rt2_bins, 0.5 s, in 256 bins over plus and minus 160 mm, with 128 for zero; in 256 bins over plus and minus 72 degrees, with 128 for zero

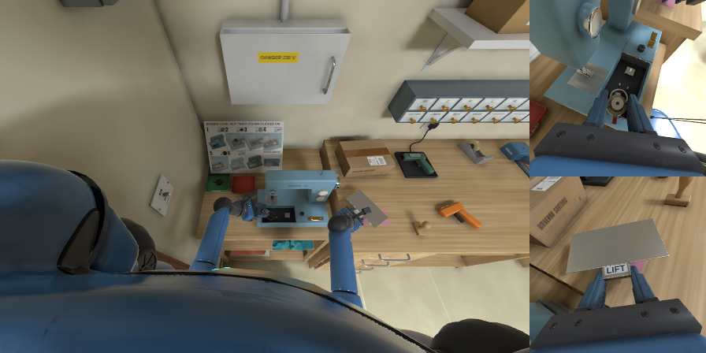R 506 -302 922, 56 -52 -65, -68 -73 0, 44. L 430 108 907, 37 -64 -67, -87 -50 0, 35. Base. Head 15 57. Camera 98 17 1744, 52 14 -84, 25 -97 0

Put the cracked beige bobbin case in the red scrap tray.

0 128 128 128 128 128 128 164 129 178 127 128 128 162 187 128 128 128 128 128
